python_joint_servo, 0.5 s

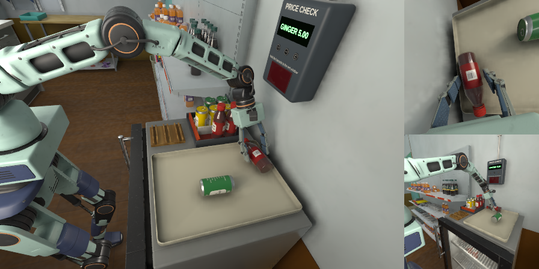R joints 0 66 5 52 -36 54 -73, 762 -91 46, 23 -40 -89, -97 -12 -20, 66. Torso joints 415. Base. Camera 421 -515 536, 22 74 -64, 97 -25 5
arm.servo_j([0.008, 1.144, 0.089, 0.915, -0.634, 0.935, -1.277])
arm.gripper.move(0.066)
torso.move(0.415)
base.move(0.000, 0.000, 0.000)

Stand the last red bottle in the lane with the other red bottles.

arm.servo_j([0.007, 1.160, 0.089, 0.899, -0.634, 0.935, -1.278])
arm.gripper.move(0.045)
